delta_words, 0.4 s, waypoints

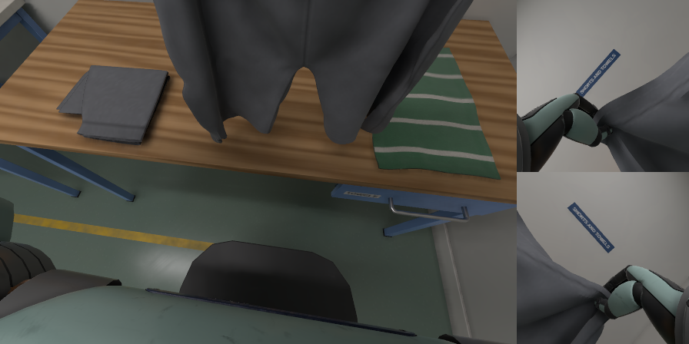R 200 2 296, 9 77 64, 10 -64 76, 0, tips 12 38 102, 14 51 105, 4 50 105. L -98 1 340, 9 77 63, -11 64 -76, 0, tips 13 -37 102, 15 -50 105, 4 -48 104. Base. Head 8 55. Camera 1302, -2 91 42, 100 2 0

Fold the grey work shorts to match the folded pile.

R right 0 tipaway 0 close 1t504523488i503480491m501490495 L right 0 tipaway 0t503477487i502519490m500508496 B500500500
